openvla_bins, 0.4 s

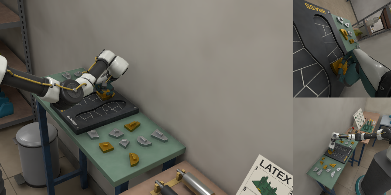R -202 -17 1574, 10 71 70, -88 -26 39, 7, tips 19 31 107, 20 60 109, 6 45 63, -10 43 56, -22 42 50. Base. Camera 829, 7 -86 -50

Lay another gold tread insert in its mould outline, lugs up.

130 133 130 142 123 137 0 128 128 128 128 128 128 128 128 128 128 128 128 128 128 128 128 128 128
